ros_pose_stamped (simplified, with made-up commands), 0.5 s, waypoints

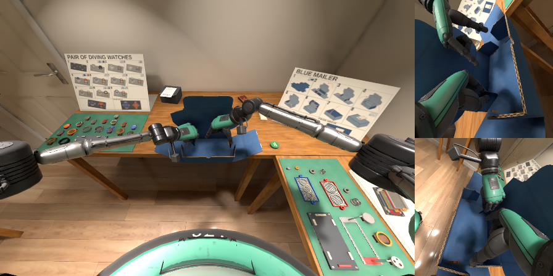R 494 -51 974, 1 0 -100, 30 96 0, 70, tips 15 -12 123, 16 104 124, 6 44 74, -10 40 66, -21 39 59. L 530 77 923, 42 0 -91, -41 89 -18, 0, tips 16 -44 123, 16 -55 125, 6 -45 63, -10 -43 56, -22 -42 51. Base. Head 0 48. Camera 83 -1 1449, 66 0 -75, 0 -100 0
right_pose: {position: {x: 0.4943, y: -0.0509, z: 0.9737}, orientation: {x: 0.150, y: 0.989, z: -0.001, w: 0.007}}
right_gripper: {position: 0.0704}
right_thumb: {thumb_x: 0.0150, thumb_y: -0.0116, thumb_z: 0.1232}
right_index: {index_x: 0.0156, index_y: 0.1039, index_z: 0.1244}
right_middle: {middle_x: 0.0062, middle_y: 0.0436, middle_z: 0.0742}
right_ring: {ring_x: -0.0097, ring_y: 0.0400, ring_z: 0.0658}
right_little: {little_x: -0.0215, little_y: 0.0390, little_z: 0.0595}
left_pose: {position: {x: 0.5300, y: 0.0768, z: 0.9232}, orientation: {x: -0.226, y: 0.951, z: -0.047, w: 0.208}}
left_gripper: {position: 0.0000}
left_thumb: {thumb_x: 0.0157, thumb_y: -0.0437, thumb_z: 0.1226}
left_index: {index_x: 0.0162, index_y: -0.0550, index_z: 0.1251}
left_middle: {middle_x: 0.0064, middle_y: -0.0449, middle_z: 0.0632}
left_ring: {ring_x: -0.0101, ring_y: -0.0430, ring_z: 0.0558}
left_little: {little_x: -0.0220, little_y: -0.0417, little_z: 0.0505}
base: {forward: 0.0000, left: 0.0000, turn_left: 0.000}
head: {pan: 0.001, tilt: 0.838}

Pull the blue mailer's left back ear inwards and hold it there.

right_pose: {position: {x: 0.4882, y: 0.0075, z: 1.0760}, orientation: {x: 0.437, y: 0.899, z: 0.008, w: 0.001}}
right_thumb: {thumb_x: 0.0151, thumb_y: -0.0119, thumb_z: 0.1234}
right_index: {index_x: 0.0156, index_y: 0.1059, index_z: 0.1234}
right_middle: {middle_x: 0.0062, middle_y: 0.0437, middle_z: 0.0743}
right_ring: {ring_x: -0.0098, ring_y: 0.0401, ring_z: 0.0658}
right_little: {little_x: -0.0211, little_y: 0.0391, little_z: 0.0591}
left_pose: {position: {x: 0.5302, y: 0.0793, z: 0.9138}, orientation: {x: -0.226, y: 0.952, z: -0.043, w: 0.202}}
left_thumb: {thumb_x: 0.0188, thumb_y: -0.0677, thumb_z: 0.1106}
left_index: {index_x: 0.0221, index_y: -0.0271, index_z: 0.1100}
left_middle: {middle_x: 0.0063, middle_y: -0.0449, middle_z: 0.0630}
left_ring: {ring_x: -0.0102, ring_y: -0.0432, ring_z: 0.0557}
left_little: {little_x: -0.0216, little_y: -0.0418, little_z: 0.0505}
base: {forward: -0.0002, left: 0.0000, turn_left: 0.000}
